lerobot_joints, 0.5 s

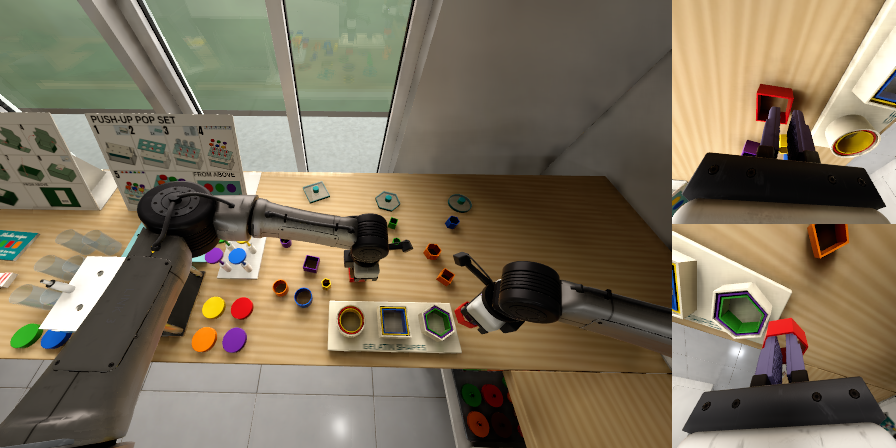R joints 99 66 -116 134 79 -75 28, 361 -288 96, 0 0 -100, 65 -76 1, 9. L joints 86 11 -103 98 84 -77 6, 452 -39 66, 0 0 -100, -99 -13 0, 13. Torso joints 311. Base. Camera 230 7 627, 54 5 -84, 10 -100 0
{"right_j1.pos": 98.6, "right_j2.pos": 66.3, "right_j3.pos": -116.1, "right_j4.pos": 134.0, "right_j5.pos": 79.3, "right_j6.pos": -74.8, "right_j7.pos": 28.2, "right_grip.pos": 10, "left_j1.pos": 85.9, "left_j2.pos": 11.2, "left_j3.pos": -102.8, "left_j4.pos": 98.4, "left_j5.pos": 84.1, "left_j6.pos": -76.9, "left_j7.pos": 6.0, "left_grip.pos": 14, "t1.pos": 310.6, "forward.pos": 0.0, "left.pos": 0.0, "turn_left.pos": 0.0}

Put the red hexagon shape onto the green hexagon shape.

{"right_j1.pos": 94.2, "right_j2.pos": 57.0, "right_j3.pos": -114.3, "right_j4.pos": 136.7, "right_j5.pos": 75.8, "right_j6.pos": -74.3, "right_j7.pos": 46.9, "right_grip.pos": 14, "left_j1.pos": 84.7, "left_j2.pos": 11.5, "left_j3.pos": -103.7, "left_j4.pos": 96.2, "left_j5.pos": 83.1, "left_j6.pos": -76.3, "left_j7.pos": 4.5, "left_grip.pos": 14, "t1.pos": 310.7, "forward.pos": 0.0, "left.pos": 0.0, "turn_left.pos": 0.0}
